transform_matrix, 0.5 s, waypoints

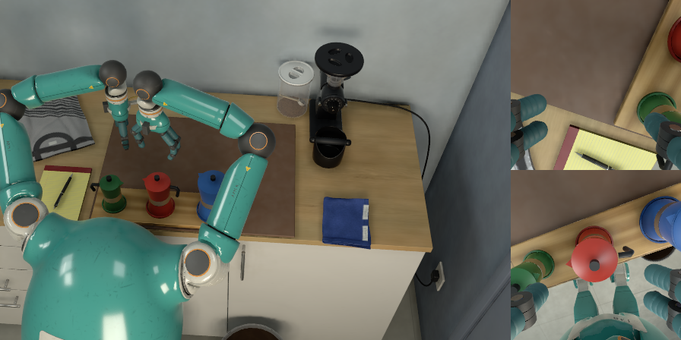R 377 -7 276, 0 -1 -100, -10 -100 1, 74, tips 0 -46 145, 12 45 147, -12 45 146. L 467 135 196, 0 0 -100, -87 -49 0, 75, tips 0 47 146, 12 -46 146, -12 -46 146. Base. Camera -628 -481 1551, 61 12 -78, 24 -97 4
right matrix: 0.995 -0.097 0.005 0.377 -0.097 -0.995 -0.012 -0.007 0.006 0.012 -1.000 0.276; gripper: 0.074; thumb: 0.000 -0.046 0.145; index: 0.012 0.045 0.147; middle: -0.012 0.045 0.146
left matrix: 0.489 -0.872 -0.005 0.467 -0.872 -0.489 0.001 0.135 -0.003 0.004 -1.000 0.196; gripper: 0.075; thumb: 0.000 0.047 0.146; index: 0.012 -0.046 0.146; middle: -0.012 -0.046 0.146
base: 0.000 0.000 0.000

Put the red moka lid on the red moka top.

right matrix: 0.978 0.210 0.007 0.382 0.210 -0.978 -0.003 -0.008 0.006 0.005 -1.000 0.301; gripper: 0.075; index: 0.012 0.046 0.147; middle: -0.012 0.046 0.146
left matrix: 0.489 -0.872 -0.004 0.467 -0.872 -0.489 0.000 0.135 -0.003 0.004 -1.000 0.196; thumb: 0.000 0.046 0.146; index: 0.012 -0.045 0.146; middle: -0.012 -0.045 0.146
